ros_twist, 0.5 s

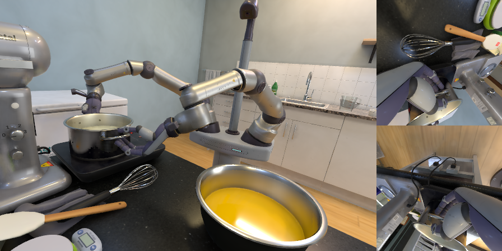R 642 -443 945, 67 72 15, 11 11 -99, 27, tips 17 31 136, 24 73 138, 6 76 137, -14 74 134. L 702 -168 946, 41 -90 14, -6 13 99, 25, tips 17 -32 136, 24 -72 138, 5 -75 137, -14 -75 134. Camera 1104 274 1171, -85 -44 -29, -48 87 9

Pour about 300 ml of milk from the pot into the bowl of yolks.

right_twist: {linear: {x: 0.000, y: 0.000, z: 0.000}, angular: {x: 0.00, y: 0.00, z: 0.00}}
right_gripper: {position: 0.021}
right_thumb: {thumb_x: 0.000, thumb_y: -0.007, thumb_z: 0.005}
right_index: {index_x: -0.001, index_y: -0.002, index_z: 0.003}
right_middle: {middle_x: 0.000, middle_y: -0.008, middle_z: 0.002}
right_ring: {ring_x: 0.001, ring_y: -0.010, ring_z: 0.000}
left_twist: {linear: {x: 0.001, y: 0.000, z: 0.000}, angular: {x: 0.00, y: 0.00, z: 0.00}}
left_gripper: {position: 0.021}
left_thumb: {thumb_x: -0.003, thumb_y: 0.011, thumb_z: 0.005}
left_index: {index_x: 0.002, index_y: -0.005, index_z: 0.003}
left_middle: {middle_x: 0.000, middle_y: 0.003, middle_z: 0.002}
left_ring: {ring_x: 0.001, ring_y: 0.010, ring_z: 0.000}
